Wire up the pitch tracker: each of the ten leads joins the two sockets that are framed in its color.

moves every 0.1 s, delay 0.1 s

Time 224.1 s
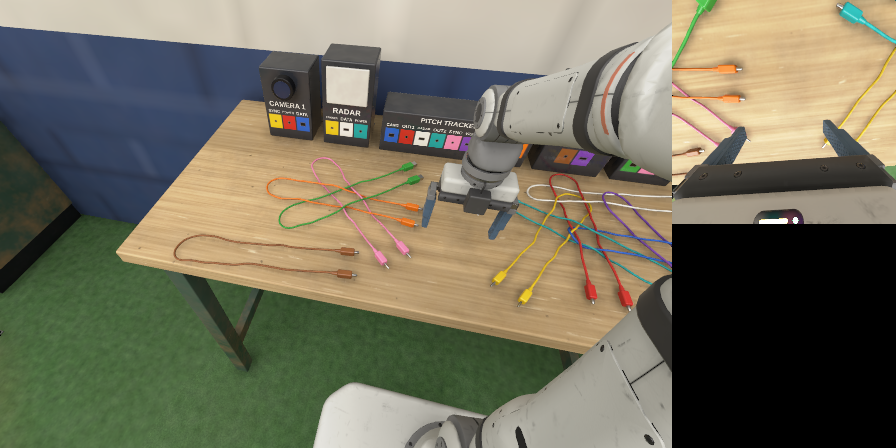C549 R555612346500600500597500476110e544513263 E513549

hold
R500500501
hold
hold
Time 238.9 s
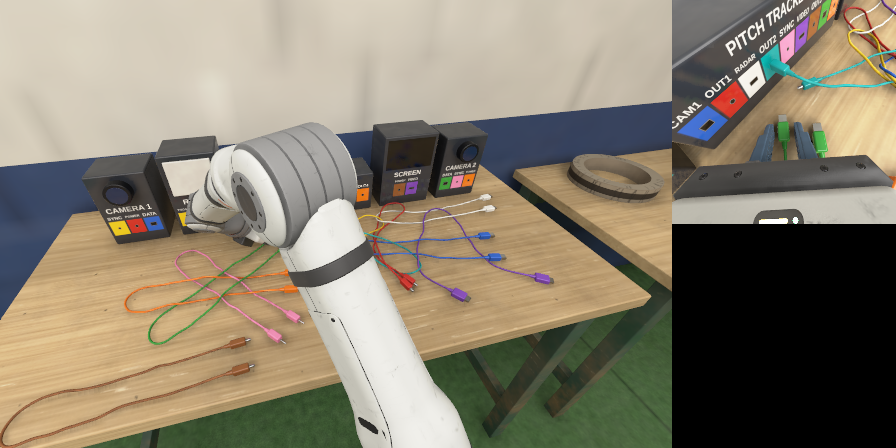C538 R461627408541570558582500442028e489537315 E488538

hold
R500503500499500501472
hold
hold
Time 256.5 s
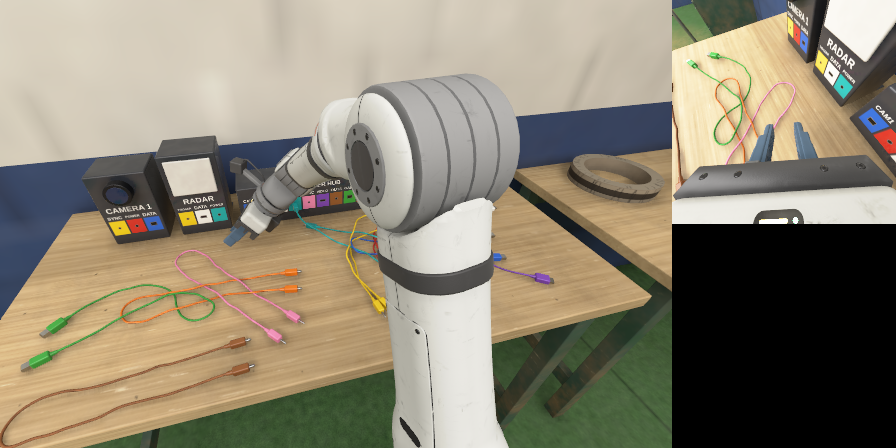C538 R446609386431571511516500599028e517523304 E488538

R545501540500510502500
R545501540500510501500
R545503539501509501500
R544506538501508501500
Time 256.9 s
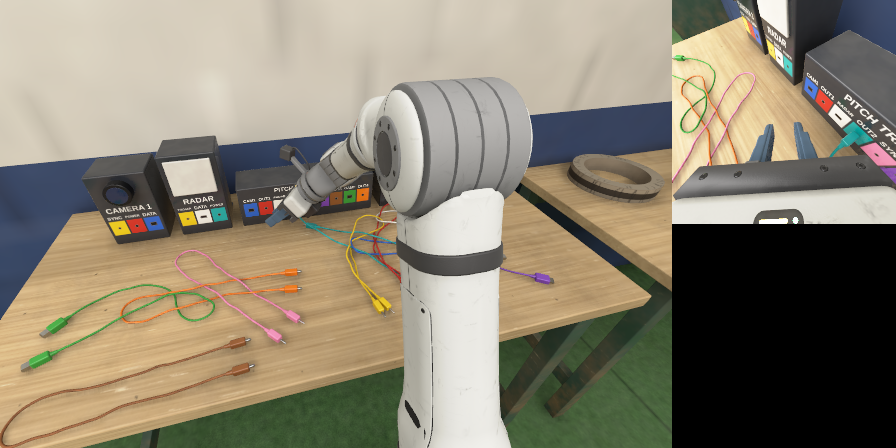C538 R466609403431569522530501595028e522526311 E488538

R538511533501507501500
R529516526501505500500
R519517516500503500500
R509516508
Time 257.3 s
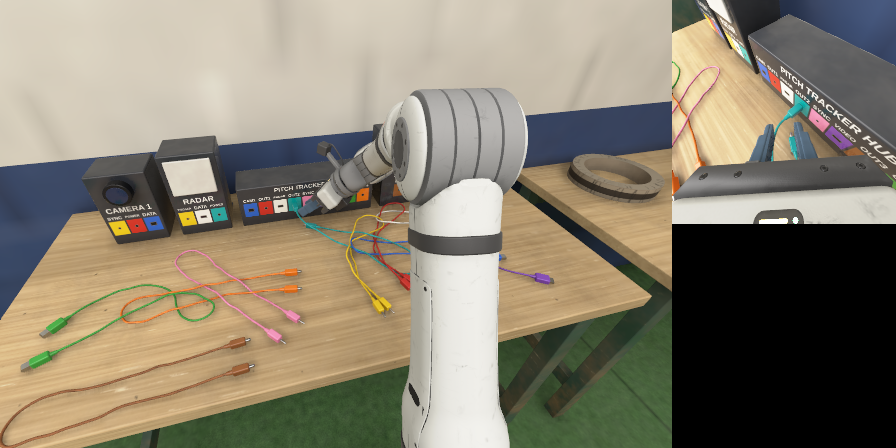C538 R481614416432568528538500592028e526530320 E488538

R503511502
hold
hold
hold
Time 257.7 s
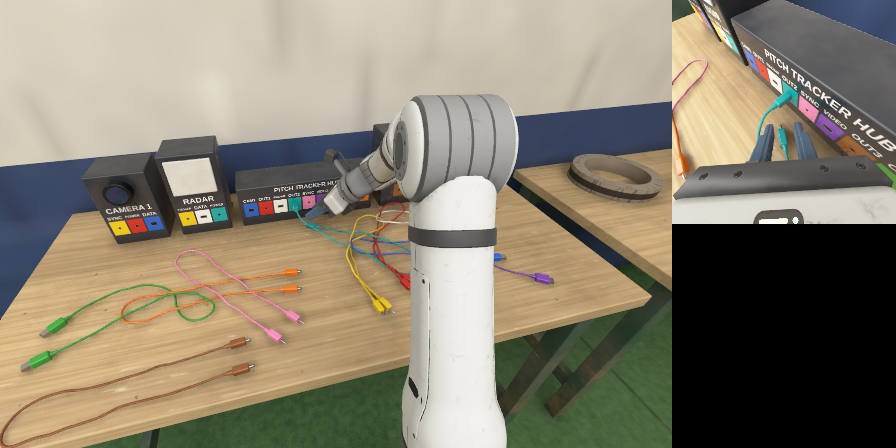C538 R483618418433568528539500592028e527531321 E488538

hold
hold
R499505499
R498510498
R498514498
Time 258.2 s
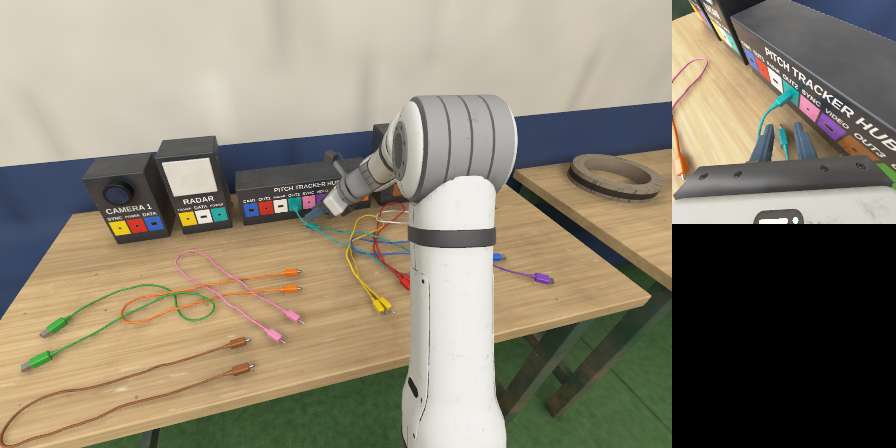C538 R482620417432568528539501592028e526531322 E488538

R498516498
R498515499
R499513499
R500509499
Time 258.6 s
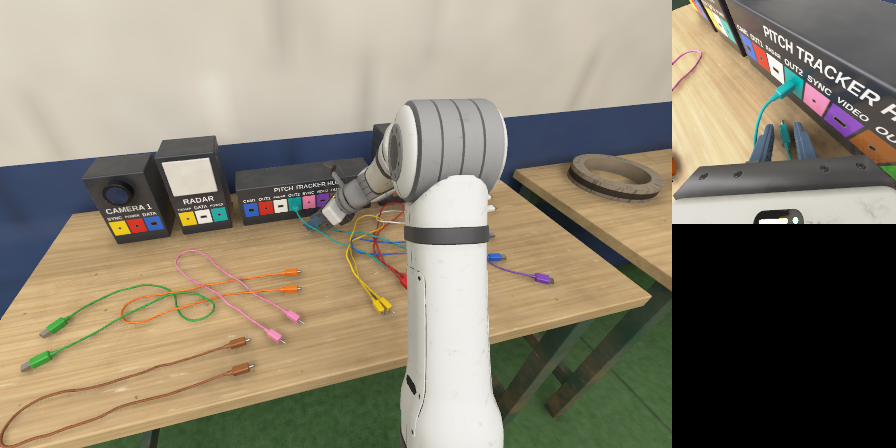C538 R481627417432568528539500592028e526533325 E488538

R500505500
R500503500
hold
R500503500500500499500
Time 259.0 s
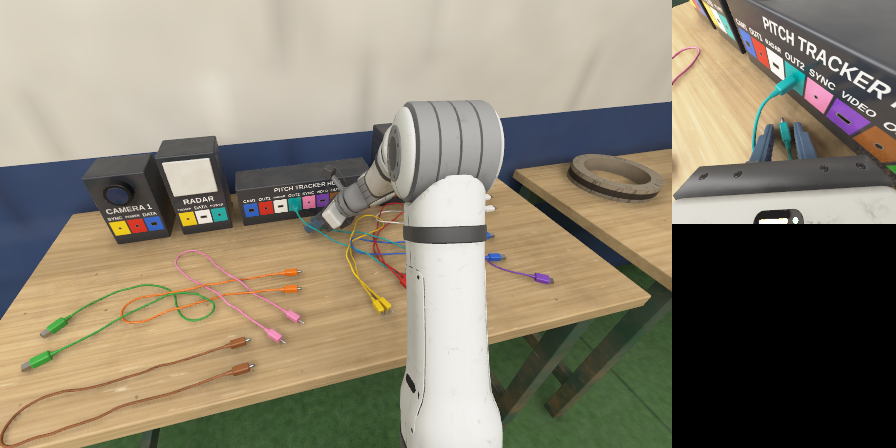C538 R481627417432568529539500592028e526533325 E488538

R500503500500500499472
hold
hold
hold
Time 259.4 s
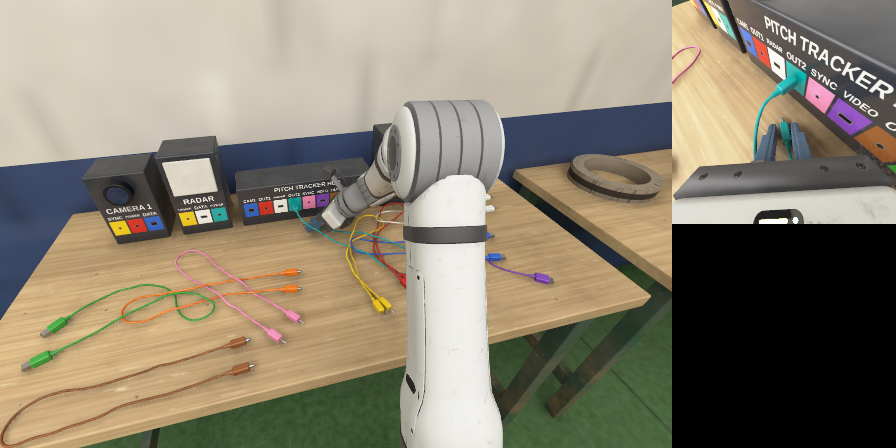C538 R481627417432568529539500592013e526533325 E488538

hold
hold
R500500501
R500496501
R500488501
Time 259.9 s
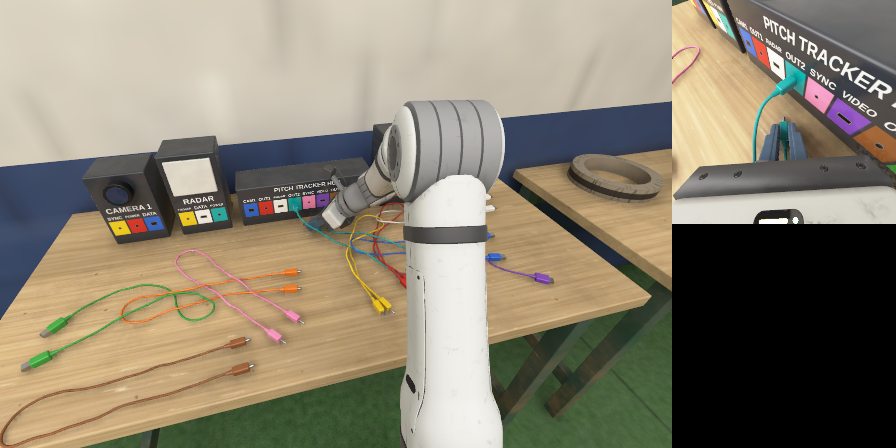C538 R481626417433568529539500592012e526533324 E488538

R500478500
R500475500
R500478500
R500485500
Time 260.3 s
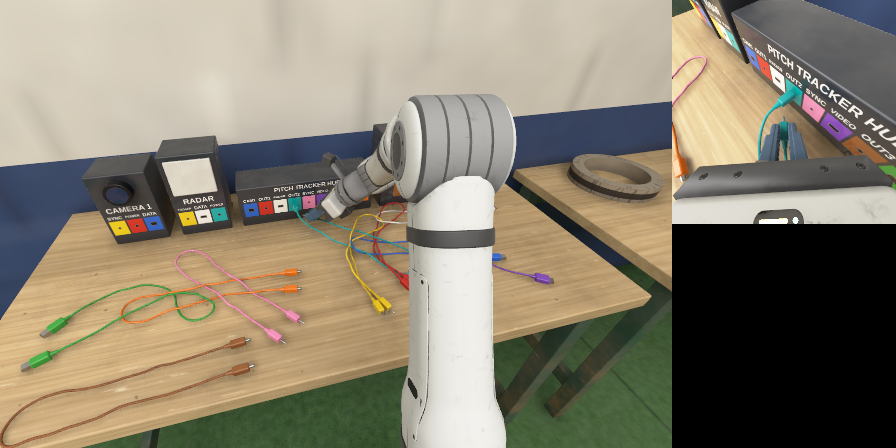C538 R481617417433569529539500592012e526530320 E488538

R500493500
R500498500
hold
hold
R502491497
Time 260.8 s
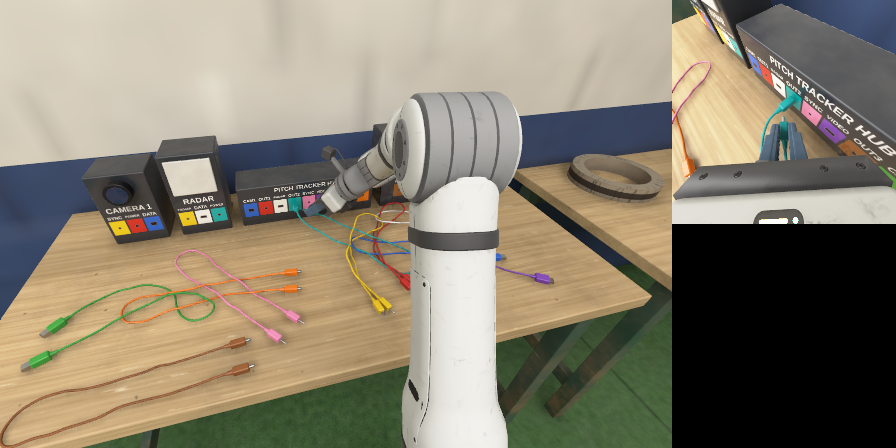C538 R481616417433568529539500592012e526530319 E488538

R504481494
R503465491500502501500
R498453491500505501500
R490445492500508500500
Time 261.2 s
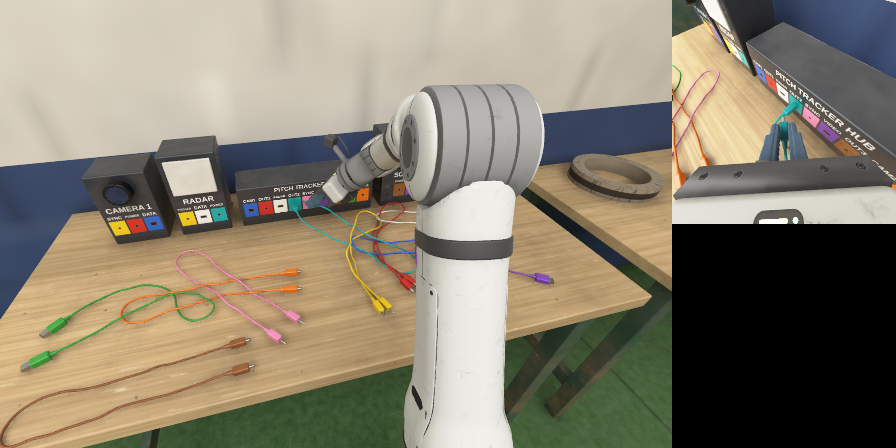C538 R482599413434568532544500590012e526525311 E488538

R483443494500511500500
R478444496500513500500
R474446495500514500500
R466453494500515500500
